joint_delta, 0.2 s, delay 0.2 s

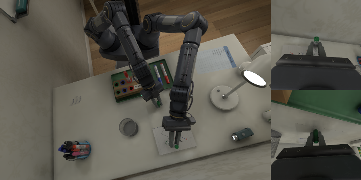R joints -66 69 -48 65 37 35 -18, 576 230 24, 52 33 -79, -61 79 -7, 16. L joints 27 47 39 65 -61 22 -140, 771 297 91, 86 -11 -51, 10 -93 36, 15. Torso joints 277. Base. Camera 776 246 774, -35 -18 -92, -6 98 -17

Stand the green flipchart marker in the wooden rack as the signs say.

R502503501498500502501484 L497513504481501505489485
